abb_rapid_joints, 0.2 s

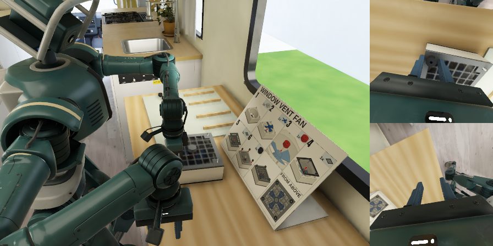R joints 81 97 -71 128 -82 96 -58, 294 -397 1028, 0 2 -100, -100 2 0, 43. L joints 89 -1 -93 94 88 -87 94, 352 -95 955, 1 1 -100, 3 100 1, 35. Torso joints 413. Base. Camera 281 -722 1543, 14 81 -56, 99 -17 0
T_ROB_R: MoveAbsJ [81.1,97.5,-71.3,128.2,-82.0,96.4,-57.6], vmax, fine, tool0;
T_ROB_R: g_MoveTo 42.5;
T_ROB_L: MoveAbsJ [88.7,-1.1,-93.2,94.3,88.2,-87.4,93.6], vmax, fine, tool0;
T_ROB_L: g_MoveTo 35.3;
Set_torso [412.7];
Set_base [0.0,0.0,0.0];

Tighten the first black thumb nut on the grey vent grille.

T_ROB_L: MoveAbsJ [87.9,-0.7,-92.4,94.5,87.6,-87.7,116.5], vmax, fine, tool0;
T_ROB_L: g_MoveTo 18.3;
